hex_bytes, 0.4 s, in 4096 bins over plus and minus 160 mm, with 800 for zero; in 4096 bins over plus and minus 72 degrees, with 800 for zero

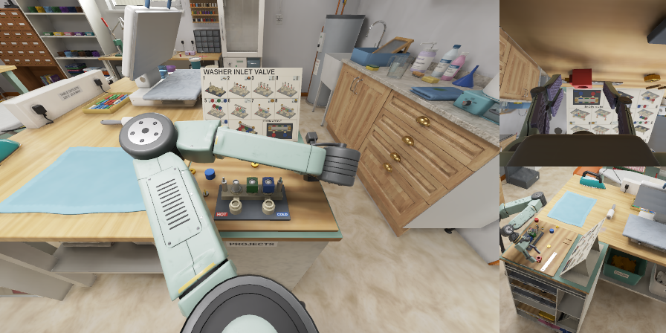R 163 383 430, -4 64 77, -100 0 -6, 71. Base. Head 0 43. Camera 434, 0 68 73, 100 0 0

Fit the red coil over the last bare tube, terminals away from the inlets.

7A07FF7C07F882F7FF697800800800800800
